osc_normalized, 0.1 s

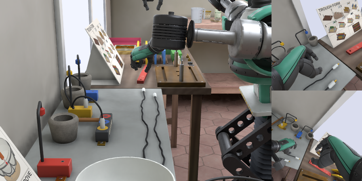R 414 -267 1217, 0 0 -100, 100 0 0, 15, tips 15 26 125, 15 69 126, 7 43 74, -10 40 66, -21 39 60. L 455 -196 977, 5 -42 -91, -98 17 -13, 15, tips 15 -25 124, 15 -68 125, 7 -43 74, -10 -40 66, -22 -39 60. Base. Camera 321 1241 1343, 10 -95 -30, -99 -11 -1

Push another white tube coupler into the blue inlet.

[0.000, 0.000, 0.000, 0.000, 0.000, 0.000, 0.69, 0.000, 0.000, 0.000, 0.000, 0.000, 0.000, 0.000, 0.000, 0.000, 0.000, 0.000, 0.000, 0.000, 0.000, 0.000, -0.014, -0.067, -0.072, -0.071, 0.039, 0.069, 0.68, 0.000, 0.000, 0.000, 0.000, 0.000, 0.000, 0.000, 0.000, 0.000, 0.000, 0.000, 0.000, 0.000, 0.000, 0.000, 0.000, 0.000, 0.000]
